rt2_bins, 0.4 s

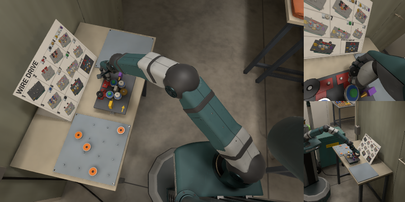R 522 521 948, -21 12 -97, 88 46 -13, 19, tips 11 30 123, 24 64 125, 7 63 124. Base. Camera 13 329 1827, 39 -5 -92, -1 -100 5

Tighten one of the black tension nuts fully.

0 128 128 128 133 131 119 250 130 128 128 128 127 127 128 128 128 128 128 128
